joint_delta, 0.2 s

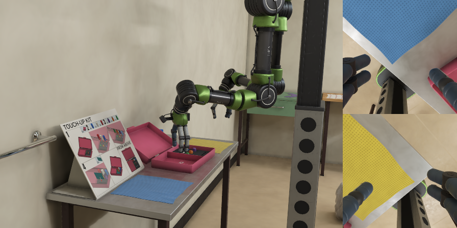R joints 43 -6 105 41 -99 96, 374 -392 1003, -2 3 -100, -67 -75 -1, 70, tips 0 -44 146, 12 43 147, -12 43 147. L joints 45 -7 107 41 -101 92, 362 404 1008, 0 0 -100, 64 -77 0, 76, tips 0 47 146, 12 -46 147, -12 -46 147. Torso joints 844. Base. Camera -153 1942 1418, 33 -93 -17, -94 -34 2

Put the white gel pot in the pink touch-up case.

R416541417533577630492t500502500i500498500m500498500 L500500500500500500501t500500500i500500500m500500500 B500500500
